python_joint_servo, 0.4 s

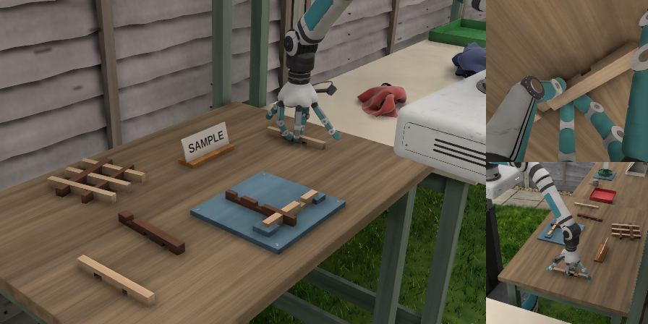R joints 19 69 66 0 44 -116, 682 -209 882, 0 0 -100, -13 99 0, 16, tips 0 -16 148, 108 -36 133, 9 13 148, -9 13 148, -113 -36 129. Torso joints 840. Base. Camera -234 963 1489, 62 -66 -42, -72 -69 2
arm.servo_j([0.326, 1.206, 1.159, 0.003, 0.775, -2.032])
arm.gripper.move(0.016)
arm.move_thumb(0.000, -0.016, 0.148)
arm.move_index(0.108, -0.036, 0.133)
arm.move_middle(0.009, 0.013, 0.148)
arm.move_ring(-0.009, 0.013, 0.148)
arm.move_little(-0.113, -0.036, 0.129)
torso.move(0.840)
base.move(0.000, 0.000, 0.000)

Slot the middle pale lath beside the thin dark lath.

arm.servo_j([0.326, 1.186, 1.174, 0.003, 0.781, -2.032])
arm.gripper.move(0.000)
arm.move_thumb(0.000, 0.005, 0.134)
arm.move_index(0.104, -0.034, 0.137)
arm.move_middle(-0.001, -0.003, 0.136)
arm.move_ring(0.001, -0.002, 0.137)
arm.move_little(-0.105, -0.034, 0.135)
